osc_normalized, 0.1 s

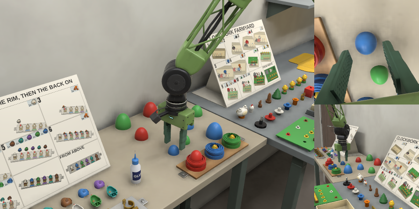R 795 83 28, 0 0 -100, 89 -46 0, 50. Base. Camera 636 1064 699, 19 -86 -47, -97 -22 1

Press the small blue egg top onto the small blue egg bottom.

[-0.001, 0.000, -0.028, 0.000, 0.000, 0.000, 0.05, 0.000, 0.000, 0.000]
